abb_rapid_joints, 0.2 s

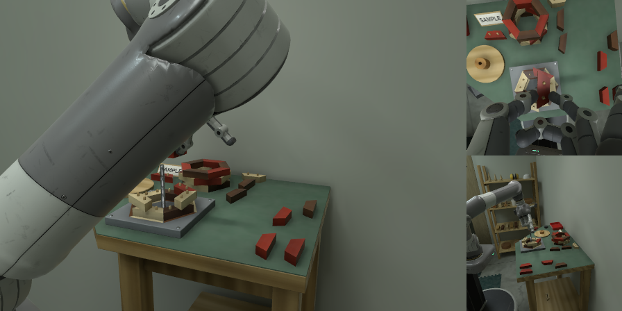R joints 61 50 120 112 -89 107 112, 486 116 165, 26 4 -96, 15 -99 0, 18, tips 0 -24 175, 30 126 155, 0 18 178, -30 -25 119. Torso joints 588. Camera -18 -446 336, 76 60 -25, 62 -78 1
MoveAbsJ [61.2,50.3,120.2,112.2,-88.9,107.2,111.9], vmax, fine, tool0;
g_MoveTo 18.5;
Set_thumb [0.0,-23.7,174.9];
Set_index [30.3,126.4,155.2];
Set_middle [0.0,18.1,177.6];
Set_ring [-30.3,-25.5,119.2];
Set_torso [588.2];

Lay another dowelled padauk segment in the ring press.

MoveAbsJ [56.6,50.8,121.1,115.5,-87.7,105.0,114.4], vmax, fine, tool0;
g_MoveTo 3.5;
Set_thumb [0.0,-13.1,171.3];
Set_index [30.3,126.6,155.8];
Set_middle [0.0,4.4,172.4];
Set_ring [-30.3,-25.2,119.3];
